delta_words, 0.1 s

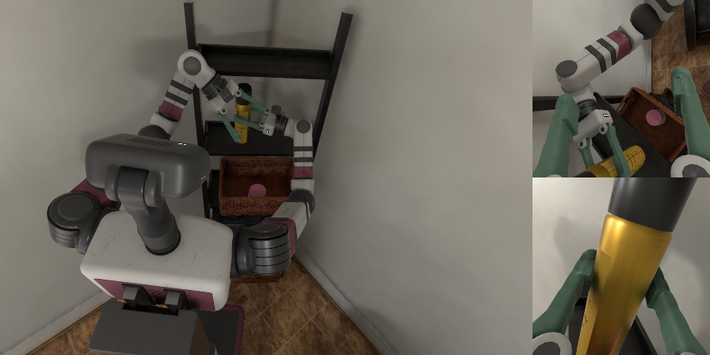R -14 720 774, -96 -6 27, 27 -2 96, 49. L 11 611 619, 72 65 -23, -55 33 -77, 100. Camera 2012, 8 81 58, 100 -10 0

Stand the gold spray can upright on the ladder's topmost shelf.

R right 34 up 40 near 26 ccw 2 close 11 L right 1 near 2 tipaway 0
